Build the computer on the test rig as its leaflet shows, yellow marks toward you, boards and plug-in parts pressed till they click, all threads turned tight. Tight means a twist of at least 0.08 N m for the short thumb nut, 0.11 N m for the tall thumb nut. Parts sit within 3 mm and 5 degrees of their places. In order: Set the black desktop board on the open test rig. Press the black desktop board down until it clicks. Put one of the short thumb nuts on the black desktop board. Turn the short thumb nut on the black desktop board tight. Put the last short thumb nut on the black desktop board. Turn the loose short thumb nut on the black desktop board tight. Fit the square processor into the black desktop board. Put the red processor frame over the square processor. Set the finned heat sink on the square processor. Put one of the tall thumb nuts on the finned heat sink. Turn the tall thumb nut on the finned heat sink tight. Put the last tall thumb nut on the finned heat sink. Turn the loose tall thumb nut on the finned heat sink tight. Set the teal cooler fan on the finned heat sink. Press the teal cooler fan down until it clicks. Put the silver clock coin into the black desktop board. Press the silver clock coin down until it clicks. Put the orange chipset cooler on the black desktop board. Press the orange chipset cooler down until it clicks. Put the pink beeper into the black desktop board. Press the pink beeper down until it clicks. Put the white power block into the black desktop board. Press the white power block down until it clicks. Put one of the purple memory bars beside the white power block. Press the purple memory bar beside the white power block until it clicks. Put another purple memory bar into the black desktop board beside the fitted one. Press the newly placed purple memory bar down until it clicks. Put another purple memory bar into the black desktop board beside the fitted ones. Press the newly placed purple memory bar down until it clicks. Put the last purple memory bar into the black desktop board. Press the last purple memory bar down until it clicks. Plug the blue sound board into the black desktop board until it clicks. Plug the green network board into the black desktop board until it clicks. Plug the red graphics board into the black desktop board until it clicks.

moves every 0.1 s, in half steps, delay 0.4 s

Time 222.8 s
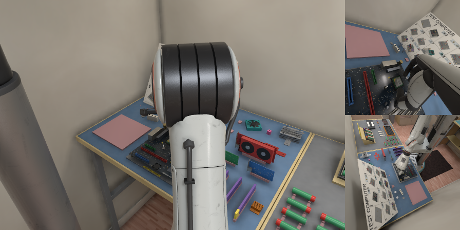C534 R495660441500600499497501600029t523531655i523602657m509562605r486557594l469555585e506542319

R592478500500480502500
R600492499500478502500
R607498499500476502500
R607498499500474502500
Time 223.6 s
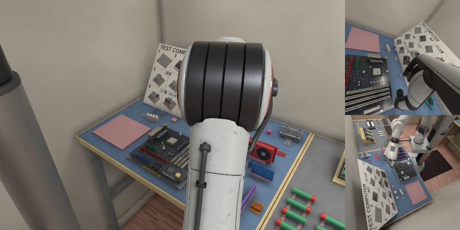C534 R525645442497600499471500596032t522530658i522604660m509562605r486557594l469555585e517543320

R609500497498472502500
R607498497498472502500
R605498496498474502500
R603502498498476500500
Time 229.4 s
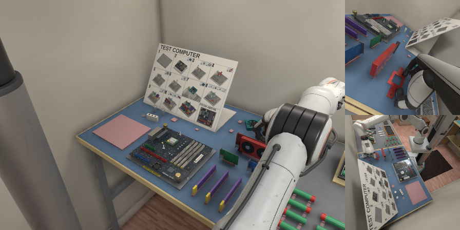C534 R587671439495600494421500562028t524533656i523600657m509564589r486559580l469560573e557584347

R498484498500502500500
R497466497500506500500
R490442498500514500500
R480428498500522500500
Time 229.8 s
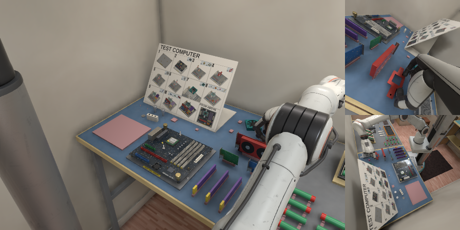C534 R587670439495600494421500562028t524533656i523600657m509564589r485561579l469560572e557584347

R460420497500530500500
R435424498500536500500
R412442499500542500500
R398466498500544500500
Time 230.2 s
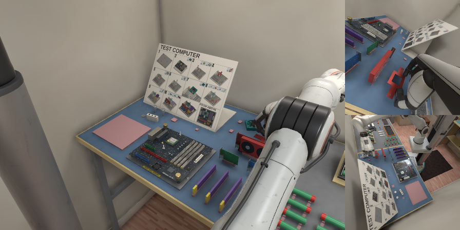C534 R585660439495600495428500569028t524533656i523600657m509564589r485561579l469560572e553575343

R392486497502548500500
R392494499502552500500
R400498499500550500500
R402498499500546500500
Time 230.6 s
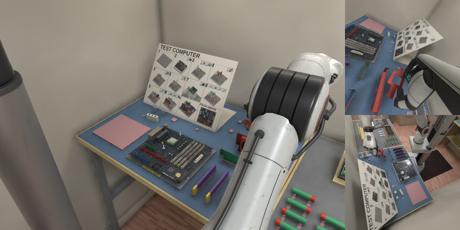C534 R567648439493600495452501588028t524533656i523600657m509564589r485561579l469560572e538555332

R416496498502540498500
R425496498502536498500
R435498498500532500500
R443498500500528500500
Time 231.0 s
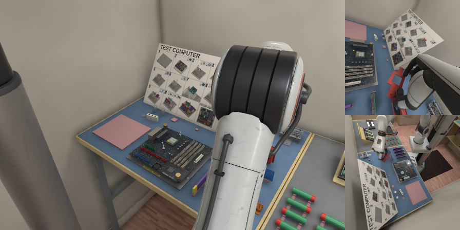C534 R545648439491600498489501599028t524533656i523600657m509564589r485561579l469560572e522544320

R447498501500524500500
R447496499500522500500
R449498497500522502500
R451498500502522502500
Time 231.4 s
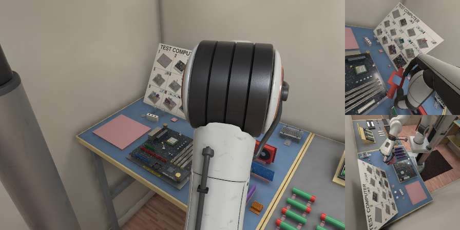C534 R531648438492600500514501599028t524533656i523600657m509564589r485561579l469560572e514540313

R445498500500524500500
R439498499500526500500
R431504499500528500500t500520492i503481493
R422514499500530500500
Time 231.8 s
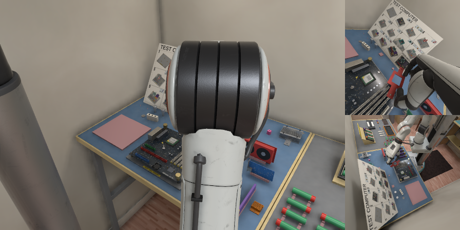C534 R519648438492600502531501595028t524533656i523600657m509564589r485561579l469560572e510539311

R430534501500528500500
R445554500500524500500
R469556499500518500500
R488542499500510502500
